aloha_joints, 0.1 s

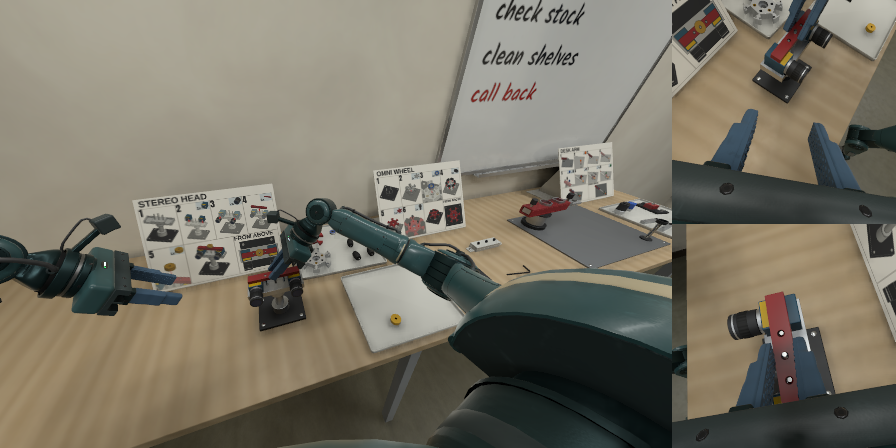R joints 47 37 -43 88 82 -74 137, 540 -129 161, 17 62 -76, 97 -26 0, 19. L joints 51 27 -35 94 -100 89 -36, 514 71 249, 9 -66 -75, -99 -13 0, 50. Torso joints 447. Base. Camera 104 -47 593, 70 -44 -56, -53 -85 0
[0.898, 0.471, -0.603, 1.635, -1.752, 1.548, -0.636, 0.46, 0.824, 0.638, -0.745, 1.531, 1.433, -1.292, 2.388, 0.17, 0.447, 0.000, 0.000, 0.000]

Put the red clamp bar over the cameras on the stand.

[0.899, 0.471, -0.603, 1.633, -1.752, 1.548, -0.636, 0.46, 0.823, 0.636, -0.746, 1.523, 1.437, -1.294, 2.374, 0.30, 0.447, 0.000, 0.000, 0.000]
